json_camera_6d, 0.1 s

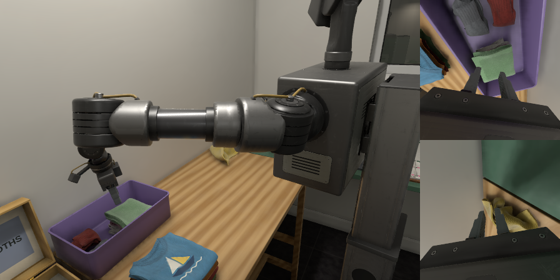R 105 -12 1606, -74 63 24, 67 73 16, 22. L -307 184 902, 16 84 52, -45 -40 80, 40. Base. Camera 662, -4 -93 -37
{"right": {"position": [0.105, -0.012, 1.606], "rotation": [0.072, -0.283, 0.957, 0.669, 0.725, 0.164], "gripper": 0.022}, "left": {"position": [-0.307, 0.184, 0.902], "rotation": [-0.879, 0.358, -0.316, -0.451, -0.403, 0.796], "gripper": 0.040}, "base": [0.000, 0.000, 0.000]}

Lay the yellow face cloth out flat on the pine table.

{"right": {"position": [0.098, -0.008, 1.609], "rotation": [0.071, -0.283, 0.957, 0.669, 0.725, 0.165], "gripper": 0.022}, "left": {"position": [-0.308, 0.184, 0.902], "rotation": [-0.879, 0.358, -0.316, -0.451, -0.403, 0.796], "gripper": 0.040}, "base": [0.000, 0.000, 0.000]}
